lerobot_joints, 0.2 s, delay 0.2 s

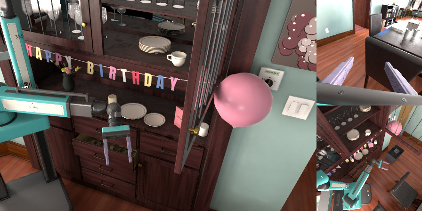R joints -55 88 87 -65 -76 -94, 625 416 1071, 85 -31 -42, -34 -94 -1, 91. Torso joints 682. Camera 1371 88 1948, -67 47 -57, 53 84 6
{"j1.pos": -55.2, "j2.pos": 88.3, "j3.pos": 86.8, "j4.pos": -64.7, "j5.pos": -75.7, "j6.pos": -94.4, "grip.pos": 71, "t1.pos": 682.1}

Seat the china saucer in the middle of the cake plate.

{"j1.pos": -60.4, "j2.pos": 87.5, "j3.pos": 48.5, "j4.pos": -58.3, "j5.pos": -64.0, "j6.pos": -89.1, "grip.pos": 52, "t1.pos": 682.1}
